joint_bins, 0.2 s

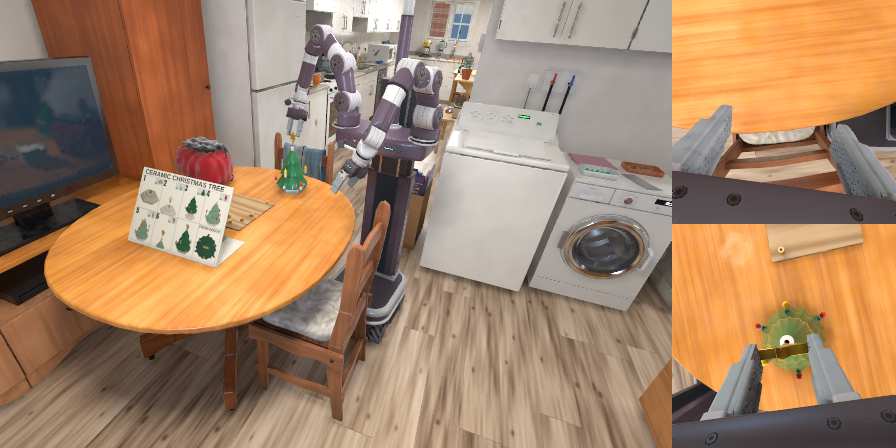R joints 101 16 24 122 44 36 34, 99 -464 303, 42 6 -90, 9 -100 -2, 44. L joints -8 25 41 75 41 42 57, 486 32 285, 2 -44 -90, -99 14 -9, 94. Torso joints 833. Base. Camera 1571 571 822, -77 -40 -50, -49 87 6

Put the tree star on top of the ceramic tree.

125 128 129 128 131 126 127 94 128 128 128 128 128 128 128 255 128 128 128 128
